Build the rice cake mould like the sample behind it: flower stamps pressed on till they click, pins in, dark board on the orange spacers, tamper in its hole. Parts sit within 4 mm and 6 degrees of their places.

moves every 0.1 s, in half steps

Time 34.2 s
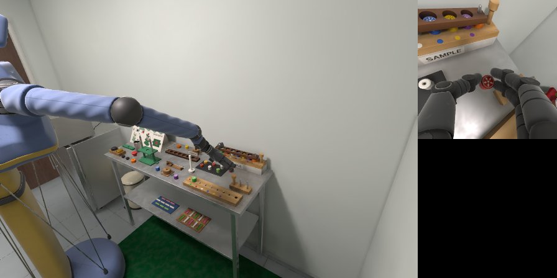C525 R513686537569573504530476408018t500478676i515515676m485523679e410563454

R395500478500532502500
R396502476500532502500
R394502474498532502500
R394500476498532502500
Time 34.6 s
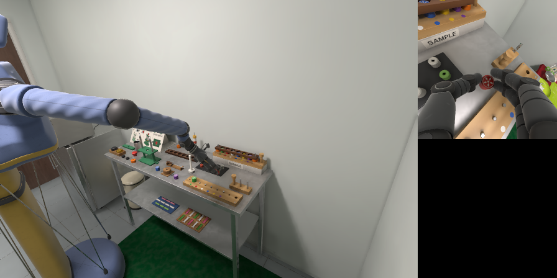C525 R490685532568573489510476403018t500478676i515515676m485523679e409564449

R394498476498534502500e503510514
R400500476498532502500e504512526
R419518482498526502500e506514533
R439536485498520502500e504522532
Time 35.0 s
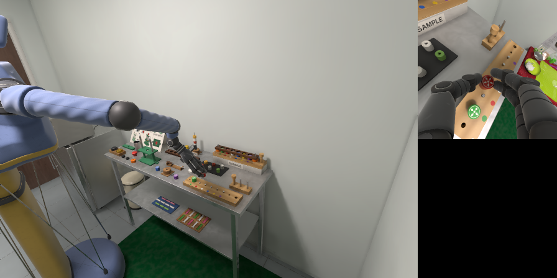C525 R471686527565573477492477403018t500478676i515515676m485523679e409567451

R461542489498514502500
R479536492498510502500
R492528497
R498520500
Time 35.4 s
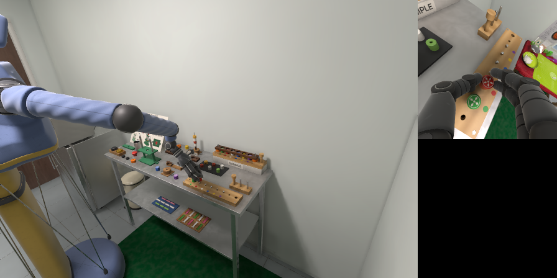C525 R466691526563573473487476404018t500478676i515515676m485523679e409571455

R500514500
R502510498
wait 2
R502506500t500506498m500488496
hold
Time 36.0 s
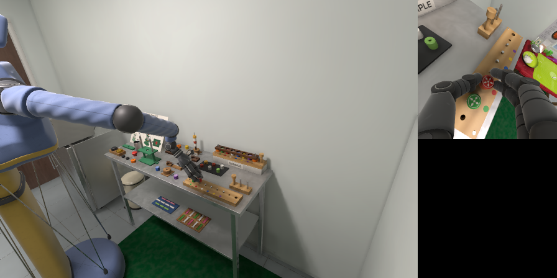C525 R466692526563573473487476404018t500478676i515515676m485522679e409572456

hold
hold
hold
R502504498
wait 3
R504506500500498500500
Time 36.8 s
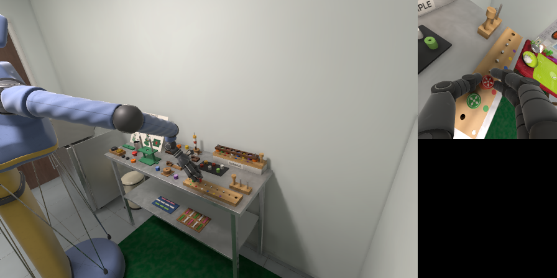C525 R466692526563573473487476404018t500478676i515515676m485522679e409572456

R504508500500494500500
R502508500500494502500
R502508500500494502500
R504510502
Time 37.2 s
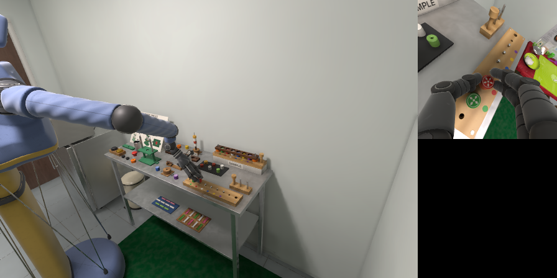C525 R466693526563573475490475404018t500478676i515515676m485522679e409572454

R504514500500496500500
R502516500
R502516500
R504516500
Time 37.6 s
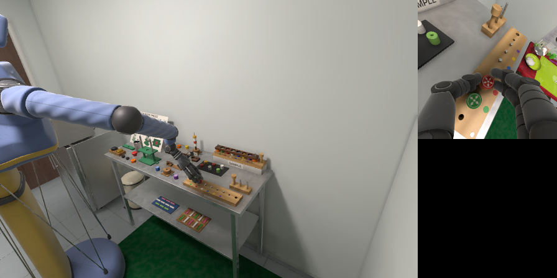C525 R466695526564573476492475403018t500478676i515515676m485522679e409572454

R504516500
hold
R502508500
hold
hold
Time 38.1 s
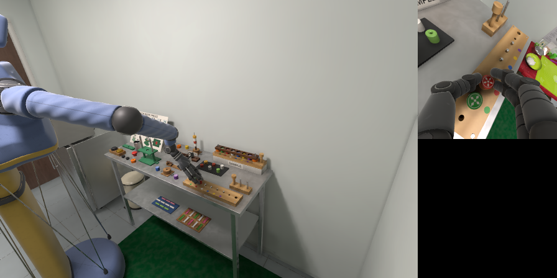C525 R466697526564573476492475403018t500478676i515515676m485522679e409573454

R504512500t500509497i500498499m500485494
R504522500t500519493i500490496m500478491
R502528500t500529486i500482492m500470486
R502534500t500528487m500469486
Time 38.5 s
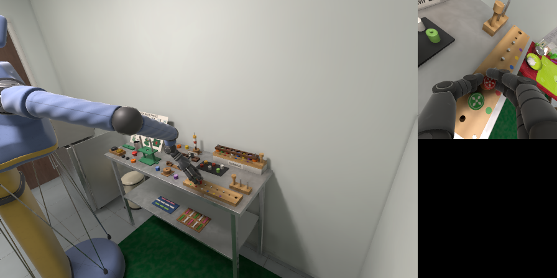C525 R466698527564573476492475403009t500483674i515503671m485525678e409574455

R504538498t500528485m500470488
R502542496t500526487i500497500m500468489
R500540494
Rt500523488
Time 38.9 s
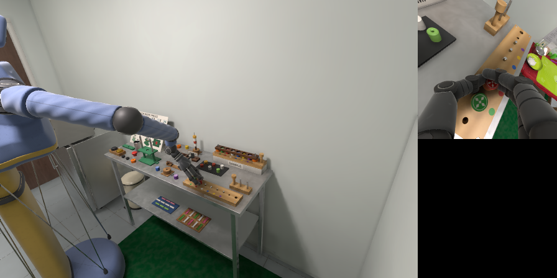C525 R466699528564573475492475404004t500487673i515499669m485529678e409575457

hold
hold
R499526488t500518492i500502502m500469491
R499516486t500512495i500506503m500473493
